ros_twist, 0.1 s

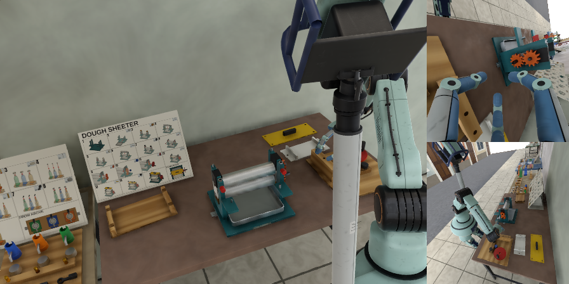R 415 -68 146, -20 78 -59, 72 52 45, 45, tips 0 -31 146, 26 15 147, -27 15 146. Base. Camera -491 597 978, 80 -21 -57, -31 -95 -10

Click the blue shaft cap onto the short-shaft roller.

twist: {linear: {x: -0.003, y: -0.102, z: -0.037}, angular: {x: -0.64, y: -0.11, z: 0.18}}
gripper: {position: 0.045}
thumb: {thumb_x: 0.000, thumb_y: 0.000, thumb_z: 0.000}
index: {index_x: 0.000, index_y: 0.000, index_z: 0.000}
middle: {middle_x: 0.000, middle_y: 0.000, middle_z: 0.000}
cmd_vel: {linear: {x: 0.000, y: 0.000}, angular: {z: 0.00}}
